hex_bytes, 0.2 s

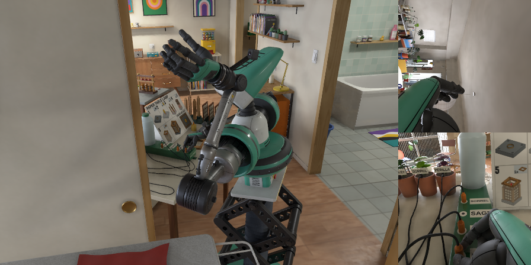R -94 825 1542, -47 75 -47, -77 -8 63, 0, tips 17 36 123, 16 58 125, 7 45 62, -10 43 56, -22 42 51. L -53 90 726, -71 -71 5, 17 -11 98, 96, tips 15 12 123, 21 -106 124, 4 -106 125, -13 -107 122, -28 -104 102. Base. Camera 891, -1 42 91, 100 3 0

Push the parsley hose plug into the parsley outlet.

7F9800808800800800FFF7E770E86F7CE8F687C800800800800800800800800800800800800800800800000800800800800800800800800800800800800800800800800800800
